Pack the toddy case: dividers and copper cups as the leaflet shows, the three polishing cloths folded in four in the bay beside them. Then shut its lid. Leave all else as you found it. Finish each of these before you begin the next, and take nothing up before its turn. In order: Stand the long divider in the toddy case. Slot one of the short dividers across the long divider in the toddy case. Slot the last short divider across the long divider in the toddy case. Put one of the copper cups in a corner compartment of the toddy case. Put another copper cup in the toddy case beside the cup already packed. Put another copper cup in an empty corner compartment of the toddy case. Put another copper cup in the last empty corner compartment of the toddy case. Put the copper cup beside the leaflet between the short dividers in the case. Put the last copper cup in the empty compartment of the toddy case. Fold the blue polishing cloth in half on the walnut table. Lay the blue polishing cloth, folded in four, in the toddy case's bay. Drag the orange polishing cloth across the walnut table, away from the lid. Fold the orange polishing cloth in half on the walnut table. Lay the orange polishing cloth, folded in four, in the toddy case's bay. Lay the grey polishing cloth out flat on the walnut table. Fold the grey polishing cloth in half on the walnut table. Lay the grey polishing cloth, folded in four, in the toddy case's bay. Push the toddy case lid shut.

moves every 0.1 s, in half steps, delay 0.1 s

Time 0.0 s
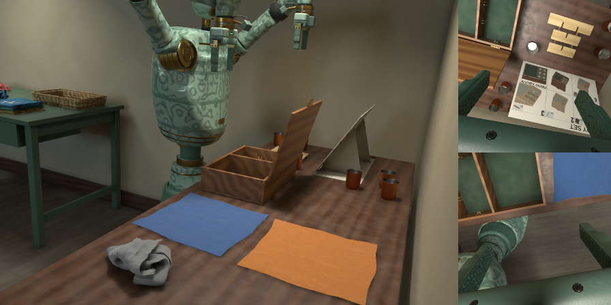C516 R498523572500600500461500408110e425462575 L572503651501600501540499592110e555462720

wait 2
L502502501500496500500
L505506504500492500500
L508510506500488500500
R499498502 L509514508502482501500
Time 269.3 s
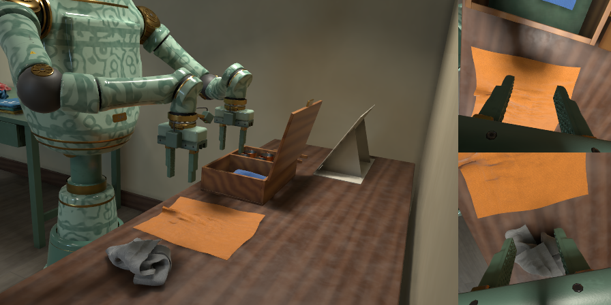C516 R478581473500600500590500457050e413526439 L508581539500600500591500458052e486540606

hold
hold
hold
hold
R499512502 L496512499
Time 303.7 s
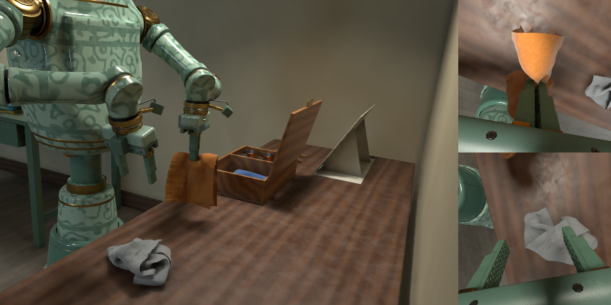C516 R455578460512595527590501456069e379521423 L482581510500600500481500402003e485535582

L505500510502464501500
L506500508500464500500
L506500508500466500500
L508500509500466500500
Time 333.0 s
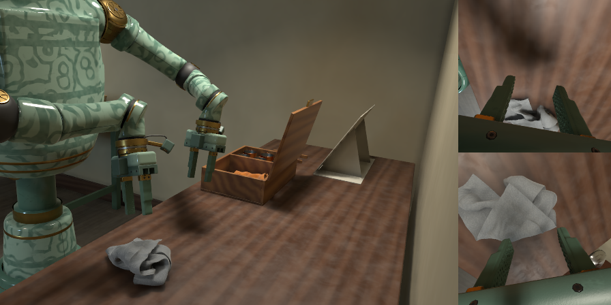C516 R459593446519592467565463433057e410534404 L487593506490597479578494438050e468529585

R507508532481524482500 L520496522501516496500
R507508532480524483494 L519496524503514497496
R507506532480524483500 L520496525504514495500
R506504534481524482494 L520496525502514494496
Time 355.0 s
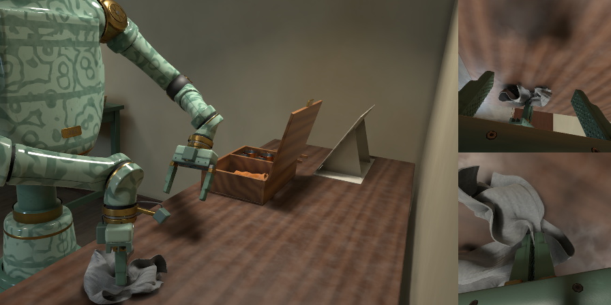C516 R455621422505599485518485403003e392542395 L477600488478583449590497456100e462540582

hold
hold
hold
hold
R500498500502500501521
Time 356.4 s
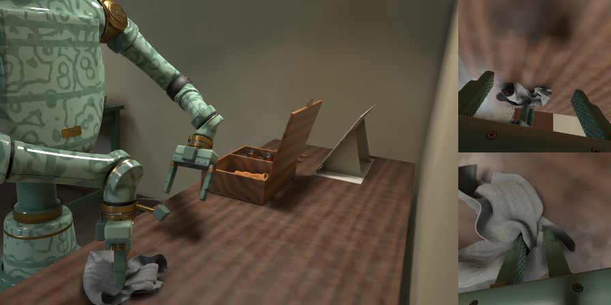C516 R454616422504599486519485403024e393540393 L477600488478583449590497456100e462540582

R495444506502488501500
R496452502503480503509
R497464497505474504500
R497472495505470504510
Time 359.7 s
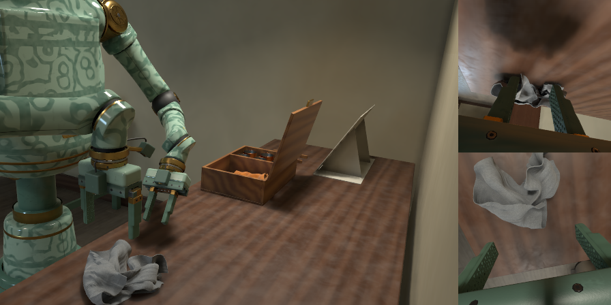C516 R452589418500600501590500456100e389526380 L459612467483575436596499473030e449555570

L466522463495490503496
L474516472495492503500
L483512483496494502500
L491506492
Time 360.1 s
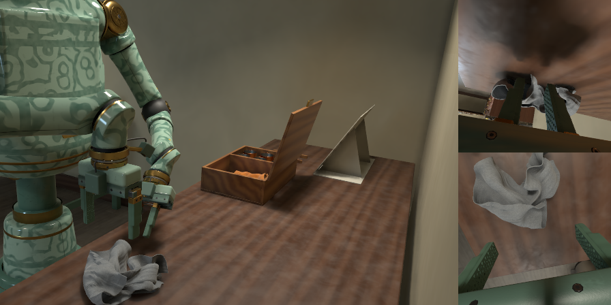C516 R452589418501600501590500456100e389526380 L452617460485571432598501479026e444559566

L497500497
hold
hold
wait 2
L500502494
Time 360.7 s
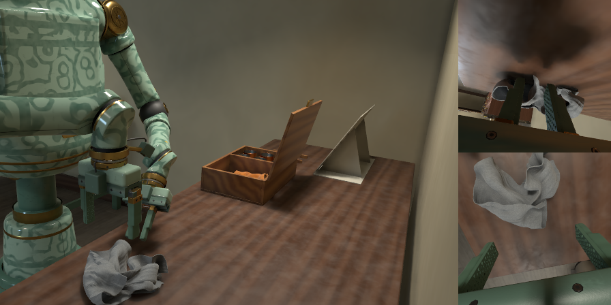C516 R452589418501600501590500456100e389526380 L451617460485571431598500479026e443559565

L498506487
L496512480
L494514476
L494514474
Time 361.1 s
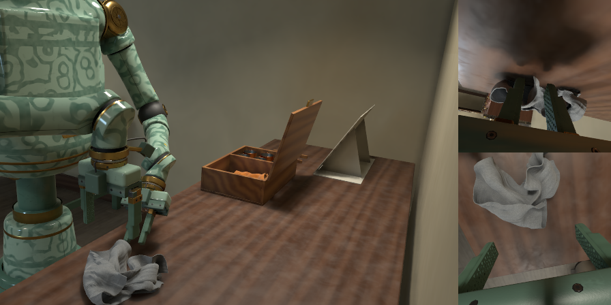C516 R452589418500600501590500456100e389526380 L451619456485571431598500479026e443561562

L492512472
L492510472
L493506471
L497502476
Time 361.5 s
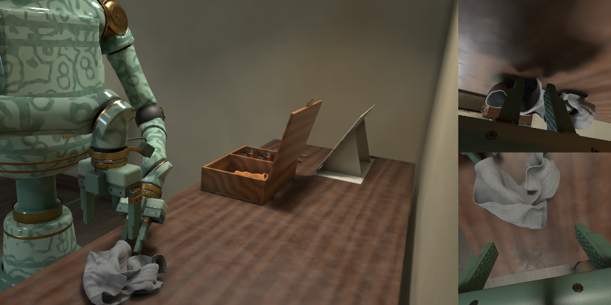C516 R452589418501600501590500456100e389526380 L449621450485571431598500479026e442562555

L497500485
L498500493
hold
hold
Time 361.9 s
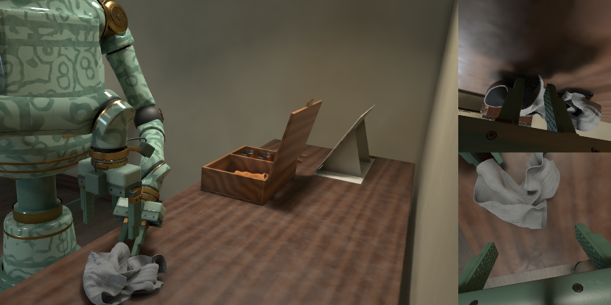C516 R452589418501600501590500456100e389526380 L449622448485571431598500479026e441562553

hold
L500500500500500500474
hold
hold
L499498502
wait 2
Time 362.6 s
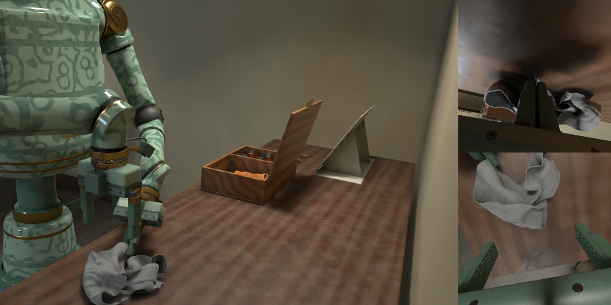C516 R452589418501600501590500456100e389526380 L449622448485571431598500479002e441562553

hold
R499498502503500500500 L502488504
R497498500505500497500 L504476508
R496496499510500495500 L504460514e503496521
R496496499512500495500 L507448516e506494526
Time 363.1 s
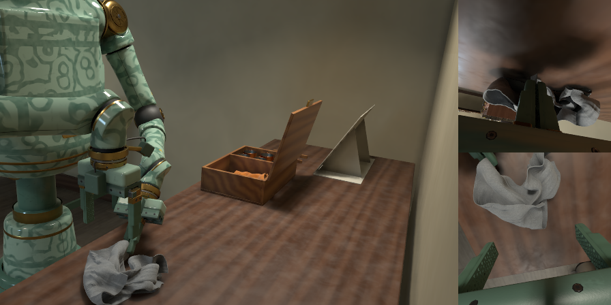C516 R451589418502600503590500456100e387526379 L449618449485571431598500479002e442562556

R494496500515502495500 L510440522501502498500
R496496499516502493500 L515438526503504497500
R496496499519500493500 L519436530507506495500
R496494499519500493500 L524438531509508492500
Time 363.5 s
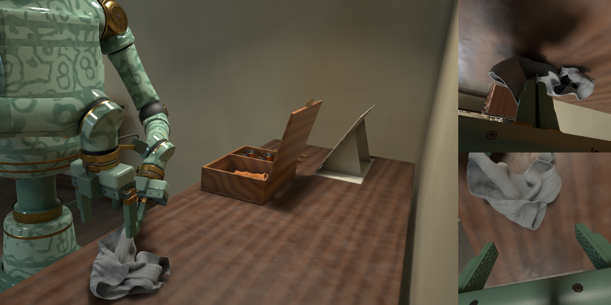C516 R450588417506599514589501455100e381527376 L452606454486572433598499478002e447558562

R494494498518500491500 L525440532511510491500
R494494498518500491500 L524440534509510492500
R496494499518500491500 L524440534509508492500
R494494500519500493500 L527440533511508491500
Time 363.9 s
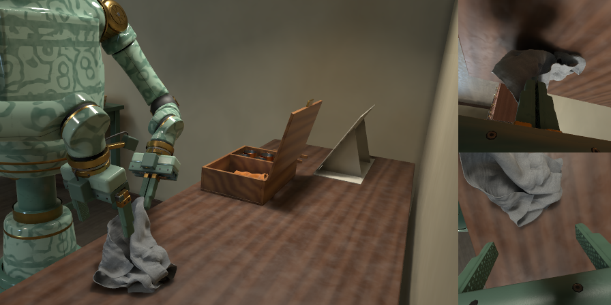C516 R449587417512596527590501455100e375527375 L458593461486578439596495472002e455552566

R494494500519500493500 L527440533511508491500
R496494499518500491500 L525440532511508493500
R497494500516500493500 L524438531511508493500
R499492504516500493500 L522436529510508495500e536462507
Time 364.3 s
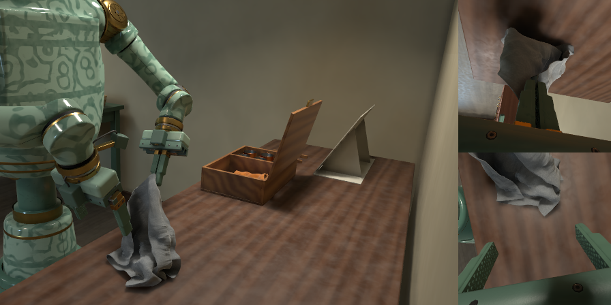C516 R449586416517590539590502456100e369528374 L463581468488583445594491467002e464544569

R501494508519500493500 L520434525508508496500
R504494511519500493500 L519434521507506498500
R504494514518500491500 L514430517507504498500
R505492515518500491500 L513430516507504501500
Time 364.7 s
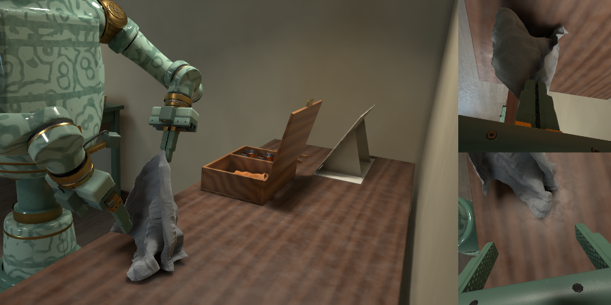C516 R449584418521584550590503456100e367529374 L468568473489586451592491462002e471535570

R506492518518500491500 L513428516507504501500
R509492518518500491500 L514428514506504502500
R507494516516500493500 L514428514506502502500
R505492515518500494500 L513428516507502501500
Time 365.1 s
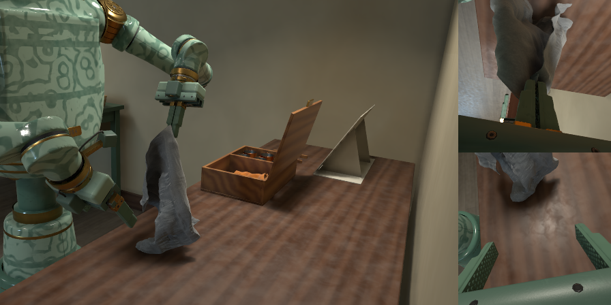C516 R450583422526575560590503457100e365532375 L471553476487588455591493460002e478524569

R505492515519500493500 L513430516507504501500
R505492515518500491500 L513430516506504502500
R507492516518500491500 L513430516506504502500e518452494
R507492516516500493500 L513430516507504501500
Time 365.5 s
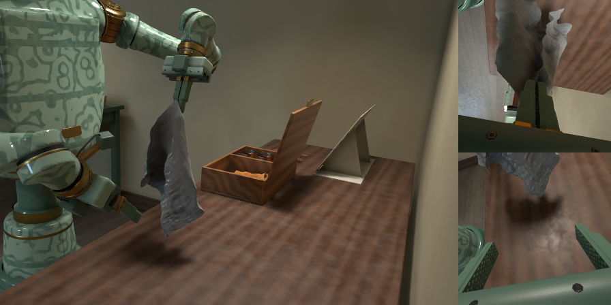C516 R452582425530565569590504457100e364534377 L474538479486590460591496458002e483513569

R507492514516500493500 L511436512
R504494511514500493500 L509446511504502501500
R502494507510500495500 L506462508
R500496506505500497500 L505474507503502500500
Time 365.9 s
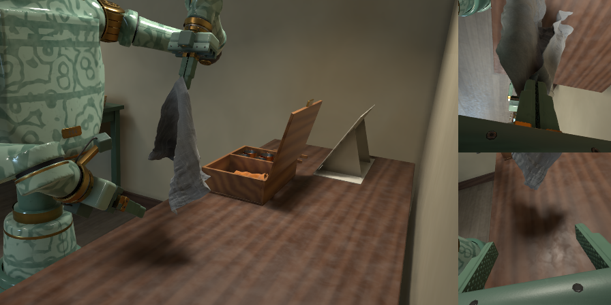C516 R453580427533557576590504458100e364537378 L476527481485592463590497456002e485505568

L502486504
R500500503
hold
hold
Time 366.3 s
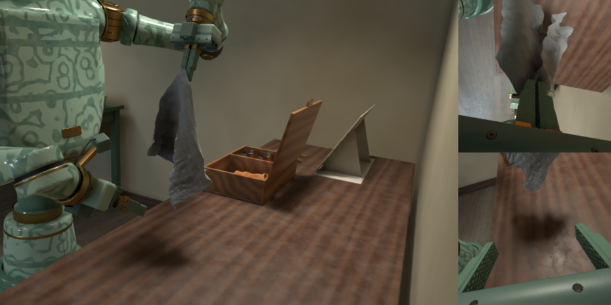C516 R453580428533554577591504458100e364537379 L477523482484592464590498456002e485502568

hold
hold
hold
hold
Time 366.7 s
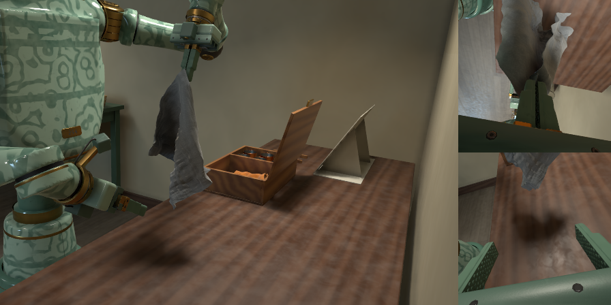C516 R453580428533555577591504458100e364537379 L477523482485592464590498456002e485502568

hold
hold
hold
hold
